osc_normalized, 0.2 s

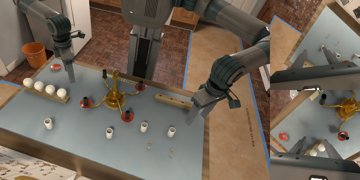R 558 -229 123, 1 0 -100, 71 71 1, 80. L 625 383 170, 0 -1 -100, 71 -70 1, 72. Base. Camera 1111 212 757, -67 -13 -73, -30 95 10

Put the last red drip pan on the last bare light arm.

[-0.183, -0.275, -0.050, 0.000, 0.000, 0.000, -0.26, 0.000, -0.003, 0.001, 0.000, 0.000, 0.000, -0.13, 0.000, 0.000, 0.000]
